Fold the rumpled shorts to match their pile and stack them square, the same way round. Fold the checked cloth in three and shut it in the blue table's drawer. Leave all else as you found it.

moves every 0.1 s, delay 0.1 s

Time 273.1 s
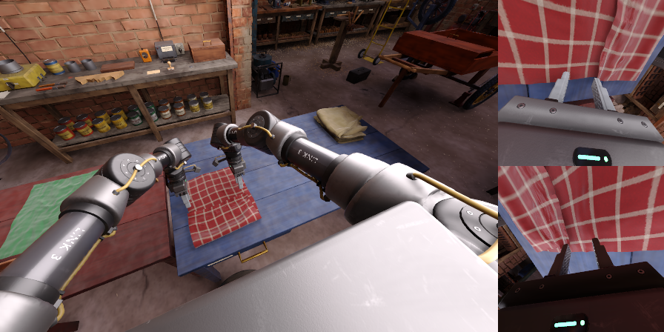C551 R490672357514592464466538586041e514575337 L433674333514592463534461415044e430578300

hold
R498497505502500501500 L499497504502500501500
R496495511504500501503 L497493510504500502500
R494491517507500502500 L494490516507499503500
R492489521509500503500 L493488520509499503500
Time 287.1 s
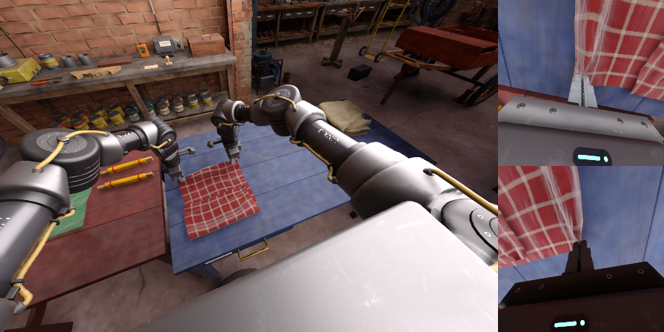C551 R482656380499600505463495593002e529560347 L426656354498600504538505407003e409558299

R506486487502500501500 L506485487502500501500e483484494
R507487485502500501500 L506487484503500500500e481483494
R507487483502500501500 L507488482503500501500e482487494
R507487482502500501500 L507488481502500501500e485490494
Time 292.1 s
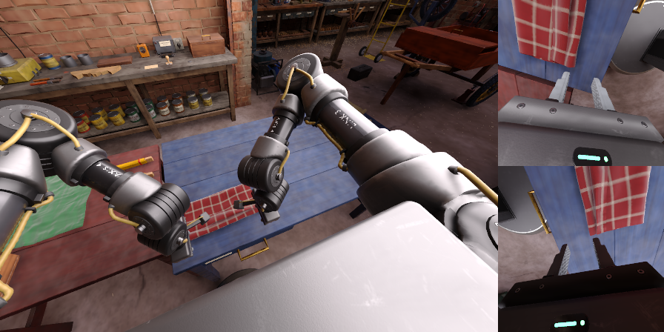C551 R512646311494599515463484591044e535545349 L451646286493599515537517409042e410545300

hold
hold
hold
R498500503500500500497 L499500503
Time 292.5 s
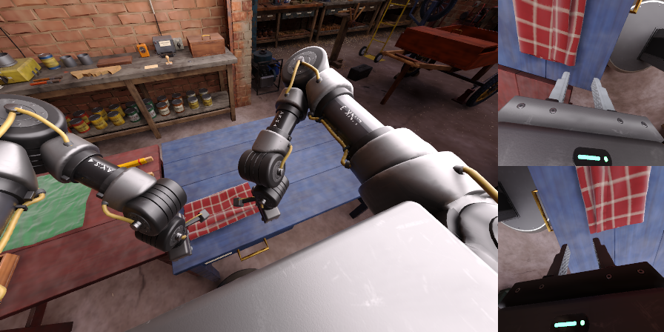C551 R512645311495599514463485592044e535544349 L451645285494599514537515409042e410545300

R495501506500500500492 L499501508500500500494
R492501510 L500501513
R491502512500500500491 L500502516500500500488
R489503515 L500503519
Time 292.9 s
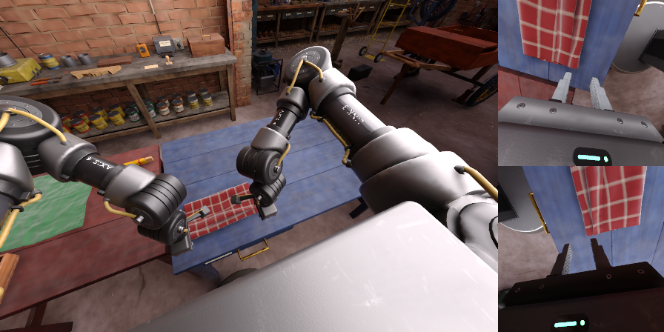C551 R510645315495599514463485591030e538544350 L451645290494599514537515409030e407545299

R488505515500500500494 L500504520500500500494
R488505515 L500505520
R488506515500500501493 L499506519500500499493
R489507514 L499507517
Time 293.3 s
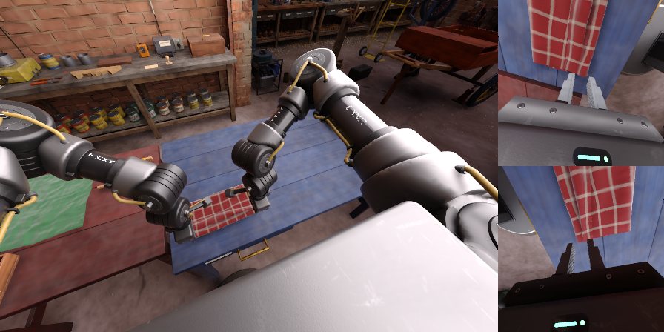C551 R505647321495599514463485592017e541546350 L451647298494599514537515408017e404547298

R490508513500500500494 L499508517500500500494
R491508512 L499508516
R491509512500500500496 L498509515501500500496
R492509512 L498509514
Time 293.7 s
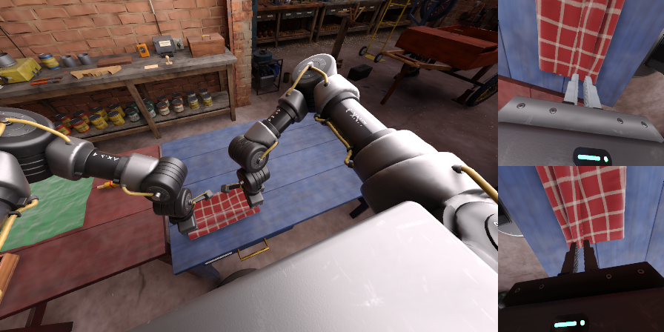C551 R500651326495599514463485592005e542549351 L450651305494599514537515408005e403550298

R492510511500500500495e498505500 L497510513500500500495e500504501
R492510510 L497510512
R493510509 L497510511
R494513509 L496513511
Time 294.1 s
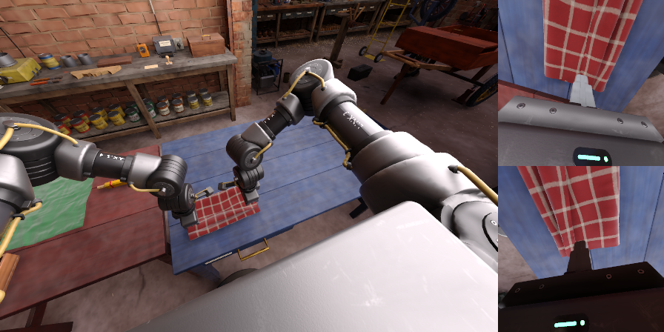C551 R497655331495599514463485592000e541551351 L449655311494599513537515408000e403552298

R495515510 L496515511
R496517510 L496517510
R497517509 L497517508
R499516505 L498516505
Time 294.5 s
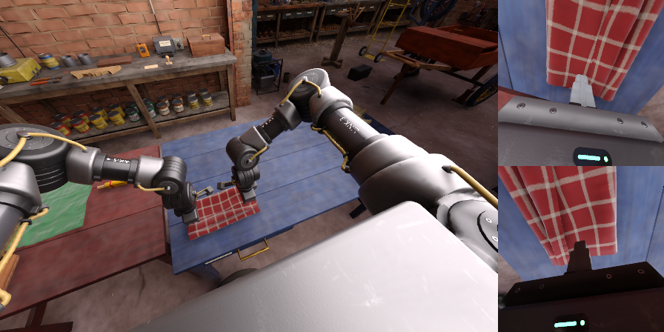C552 R495663335495599514463486592000e541557350 L447663315494599513537515408000e403558297

R501513501 L500513500
R503509492 L503509492
R505506485 L506506485
R507503482 L507503482
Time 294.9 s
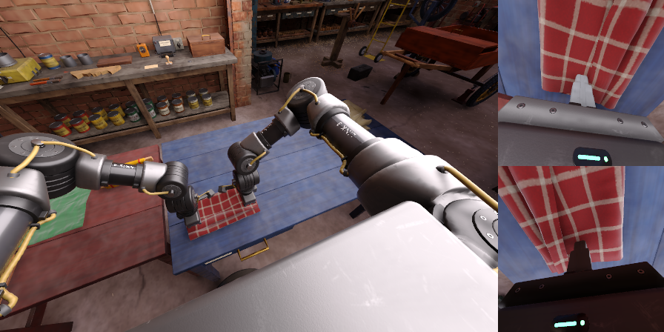C552 R497666332495599514463485592000e541561350 L448666312494599514537515408000e403562297

R508501482e497503499 L507500482
R507499483e495500499 L507500482
R507499482e494500499 L507500482
R507498483 L507499483
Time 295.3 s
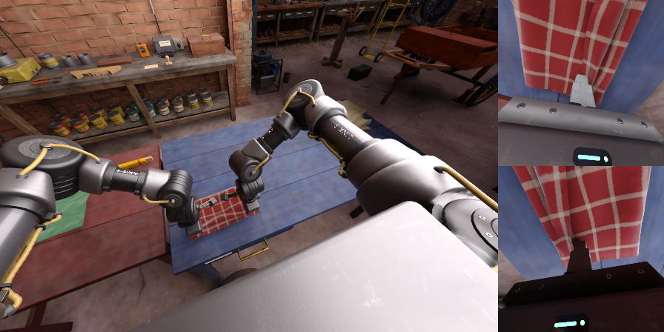C551 R500666325495599514463485592000e540562350 L451666305494599514537515409000e405563297

R507498482 L507497483e509499503
R507496483 L508496483e510497504
R507495483 L507495483
R507493484 L506493483
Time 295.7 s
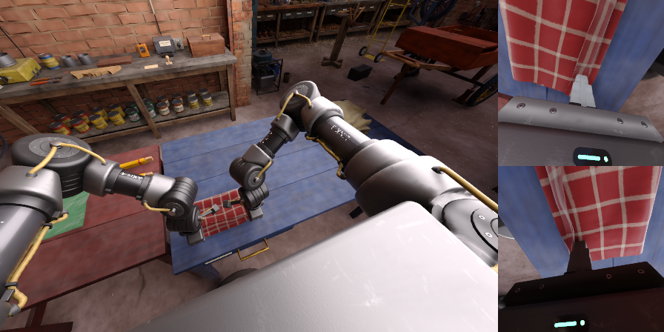C551 R503665317495599514463485592000e537562349 L455665297494599514537515408000e409563299

R506491484 L506491484
R505490486 L505490487
R504489489 L504488490
R503487492 L504486492
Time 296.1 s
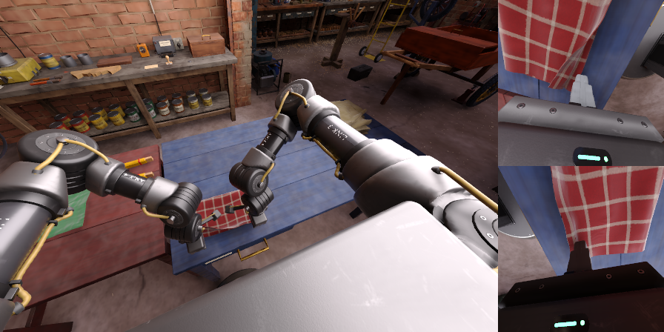C551 R505660312495599514463485592000e534560348 L457660292494599514537515409000e412560300

R503485493 L503485493
R503484495 L503484494
R502483495 L502483495
R501482496 L501483496
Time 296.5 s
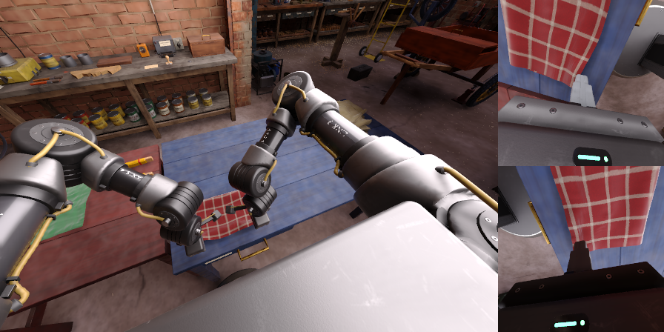C551 R506653309495599514463485592000e531554348 L458653289494599514537515408000e414555301

R501483497 L501483498
R500486499 L501486499
R500490499 L500490499
R500494500 L500495499
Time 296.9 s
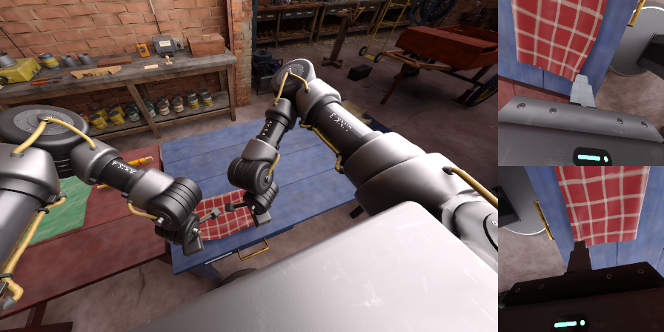C551 R506648309495599514463485592000e530548348 L458648289494599514537515408000e415549302

hold
R500500500
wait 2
B494500500
B483500500
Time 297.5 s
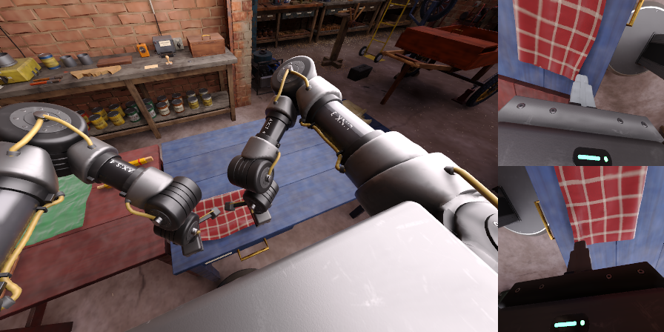C552 R506648309495599514463486592000e530548347 L458648288494599513537515408000e415549301

B470500500
B458500500
B449500501
B442500501
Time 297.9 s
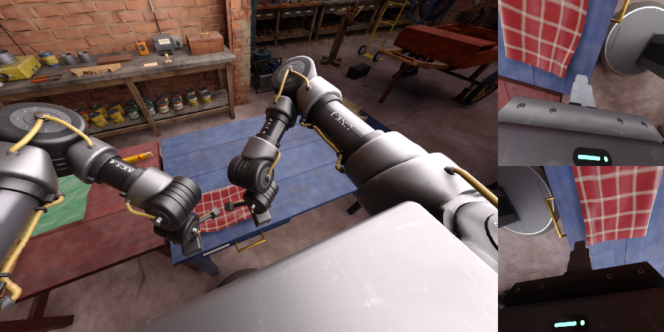C552 R506648309495599513463486592000e531548344 L458648288494599513537515408000e416549298

B438500501
B434500500
B435500500
B437500500
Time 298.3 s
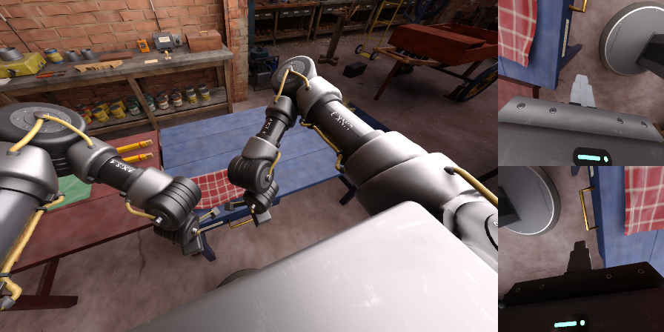C551 R506648309495599514463485592000e530548348 L458648289494599514537515408000e415549302

B442500501
B451500501
R499501502500500500500 L499500502500500500500 B460500500
L499501503 B470500500
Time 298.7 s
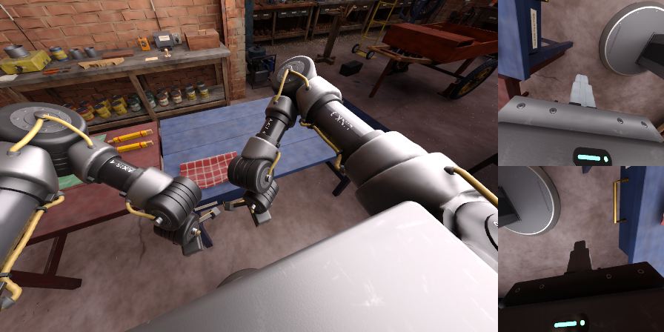C551 R506648309495599514463485592000e529548348 L458648289494599514537515409000e415549302

B483500500
hold
hold
hold
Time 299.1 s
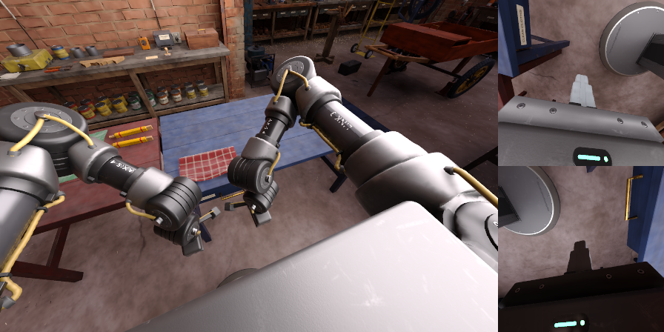C551 R506648309495599514463485591000e529548348 L458648289494599514537515409000e415549302

hold
hold
R497500504500500500510 L497497502500500500510
R493503512500500500508 L491496508
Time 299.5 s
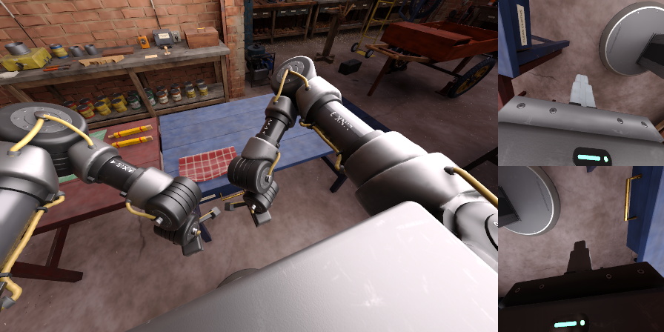C551 R506648309495599514463485591000e530548348 L458648289494599514537515408000e414549302

R489505520 L486495514
R486507525500500500503 L483494517500500500512
R484509528 L480492520
R483511529500500500511 L479491522500500500508
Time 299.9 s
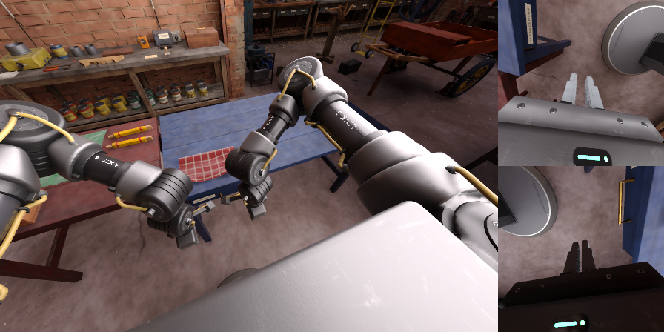C552 R500651319495599514463485592011e536550349 L451645296494599514537515409018e404545298

R483512528 L479491524
R483514528501500501505e503507501 L478492526500500500509
R485515525 L479494527
R485515523502500501500 L480494527500500500508
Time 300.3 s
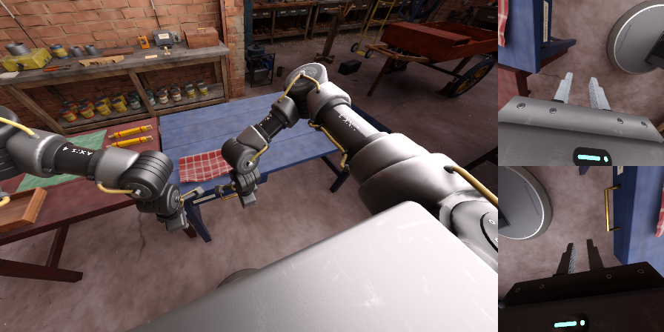C552 R493656331495599514463485591022e538553350 L442641307494599513537515408035e394542293

R486516521504500502500 L481494527e487492492
R487519521506500503504 L481495528499500499508e490492493
R488522520508500503500 L483496530498500499500e492496495
R489523519508500503500 L484496531498500499506e495499497
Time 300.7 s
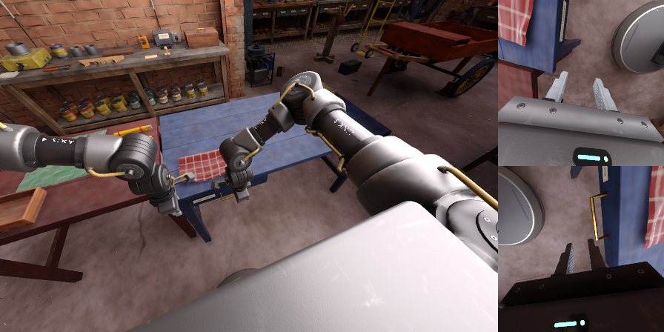C551 R488664340492597522463477590026e536560349 L434640318495599512538513408051e389540290

R489522516507500503500 L486496529e501497500
R492521513506500503500 L488497526499500500504e502498501
R494517509505500502500 L491498521499500500500
R496512507504500502503e501516497 L494499515
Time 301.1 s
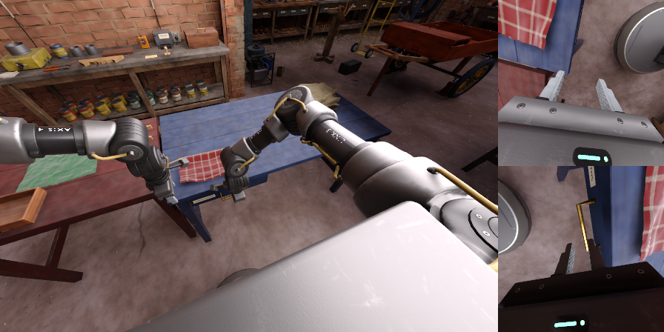C551 R484673346488595530464468588026e534567347 L429638330496599509538510408061e390539290

R498506503e503512498 L497500508
L499500502500500500500
hold
hold
